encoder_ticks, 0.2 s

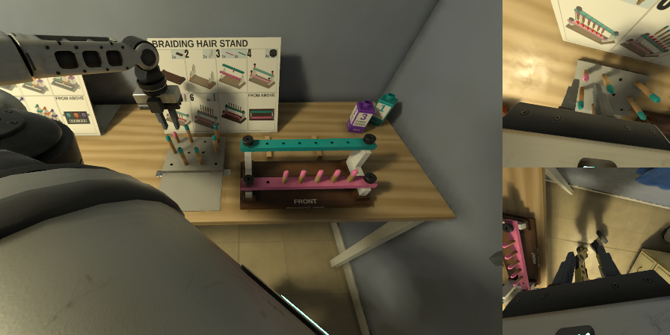R joints 95 59 -82 130 -80 98 100, 326 -202 232, 0 0 -100, -47 -88 0, 42. L joints 68 94 -84 96 90 -74 39, 324 533 95, 0 0 -100, 61 -79 0, 27. Torso joints 467. Base. Head 37 53. Camera 99 45 492, 49 36 -79, 60 -80 0
3131,2720,1113,3530,1138,3159,3187,42,2823,3123,1089,3138,3075,1208,2494,27,467,0,0,2048,2469,2647

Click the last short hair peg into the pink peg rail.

3131,2720,1113,3530,1138,3159,3187,42,2808,3114,1076,3125,3072,1238,2490,27,467,0,0,2048,2468,2647
